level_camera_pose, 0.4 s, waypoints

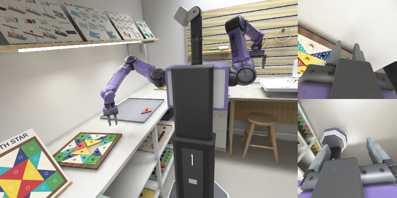R 749 241 1210, 0 100 0, 92 0 -40, 94. L -301 494 1024, -1 100 0, 99 1 15, 32. Base. Camera 564, -3 32 95, 99 11 0
R687560552500600500592500460094 L425623506499600500599501515032 B500500500

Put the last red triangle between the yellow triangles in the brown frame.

L449624543500600500597500476032
